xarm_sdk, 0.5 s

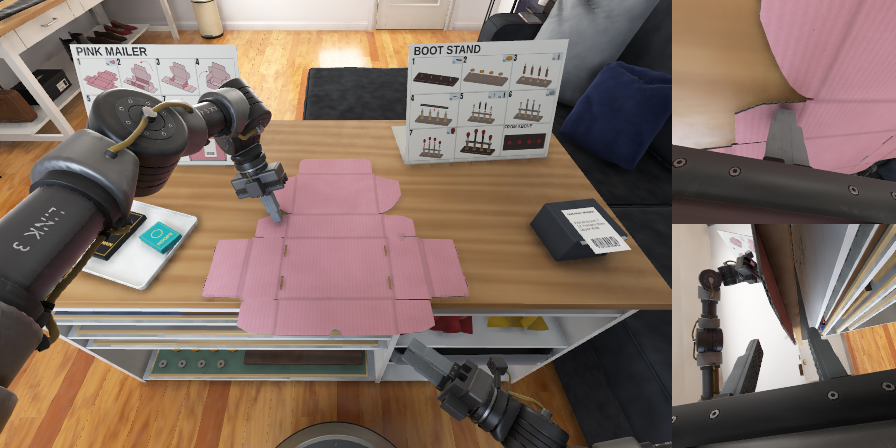R 309 -138 1, 61 79 0, 0 0 -100, 50. L 622 141 17, -29 -30 -91, 0 -95 31, 0. Base. Head 0 50. Camera 126 0 578, 64 0 -77, 0 -100 0
right.set_servo_cartesian([309.4, -137.9, 0.7, -90.0, 0.2, -37.9])
right.set_gripper_position(384)
left.set_servo_cartesian([622.1, 141.0, 17.3, 161.0, 15.8, -5.5])
left.set_gripper_position(0)
base.move(0.0, 0.0, 0.0)
head.move(-0.1, 50.1)

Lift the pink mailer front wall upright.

right.set_servo_cartesian([352.5, -85.7, 0.6, -90.2, -0.1, -37.2])
right.set_gripper_position(118)
left.set_servo_cartesian([620.4, 140.8, 12.1, 161.1, 16.1, -5.4])
base.move(0.2, 0.0, 0.0)
